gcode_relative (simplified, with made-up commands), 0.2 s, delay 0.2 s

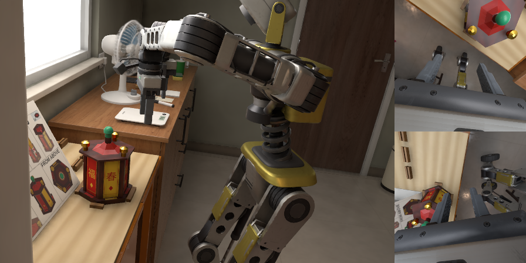R 318 -241 1023, 0 0 -100, -100 -7 0, 38. L 381 -17 1026, 1 0 -100, 4 -100 0, 70. Base. Camera 530 990 1373, -27 -90 -35, -96 24 12

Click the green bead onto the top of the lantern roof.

T2 G91 G1 X-0.9 Y0.4 Z-0.2
